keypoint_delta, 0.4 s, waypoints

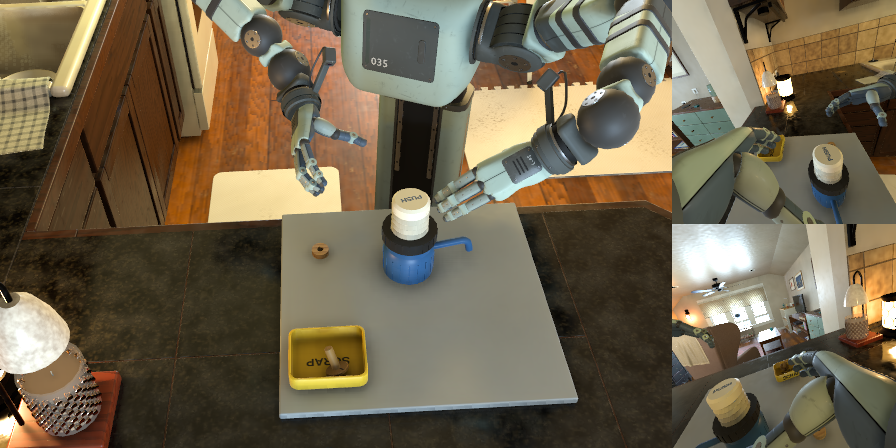R -10 715 874, 77 42 -49, -53 -1 -85, 81, tips 12 -20 98, 18 99 99, 3 99 100, -10 99 97. L 167 658 750, -30 82 49, 85 -1 53, 81, tips 13 18 99, 17 -97 100, 4 -98 101, -11 -98 97. Base. Camera 1799, -2 69 72, 100 3 0

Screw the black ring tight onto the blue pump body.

done
